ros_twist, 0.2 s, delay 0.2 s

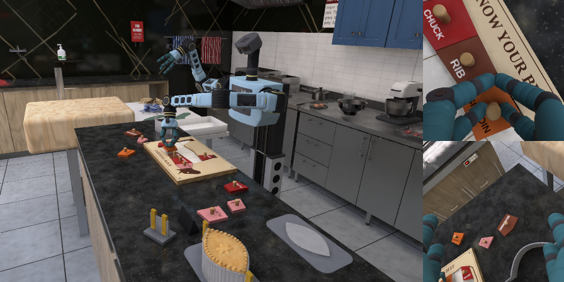R 397 -467 406, 80 -8 -60, -41 -80 -44, 112, tips 19 -66 131, 19 66 131, -19 66 131, -19 -66 131. L 530 -28 65, 20 36 -91, 86 -50 -1, 0, tips 19 7 130, 19 -6 130, -19 -13 131, -19 13 131. Base. Camera 1043 1321 612, -46 -82 -34, -88 48 3

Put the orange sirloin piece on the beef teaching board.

right_twist: {linear: {x: 0.000, y: 0.000, z: 0.000}, angular: {x: 0.00, y: 0.00, z: 0.00}}
right_gripper: {position: 0.112}
right_thumb: {thumb_x: 0.000, thumb_y: 0.000, thumb_z: 0.000}
right_index: {index_x: 0.000, index_y: 0.000, index_z: 0.000}
right_middle: {middle_x: 0.000, middle_y: 0.000, middle_z: 0.000}
right_ring: {ring_x: 0.000, ring_y: 0.000, ring_z: 0.000}
left_twist: {linear: {x: 0.001, y: 0.002, z: -0.023}, angular: {x: 0.01, y: 0.01, z: 0.00}}
left_gripper: {position: 0.000}
left_thumb: {thumb_x: 0.000, thumb_y: 0.000, thumb_z: 0.000}
left_index: {index_x: 0.000, index_y: 0.000, index_z: 0.000}
left_middle: {middle_x: 0.000, middle_y: 0.000, middle_z: 0.000}
left_ring: {ring_x: 0.000, ring_y: 0.000, ring_z: 0.000}
cmd_vel: {linear: {x: 0.000, y: 0.000}, angular: {z: 0.00}}
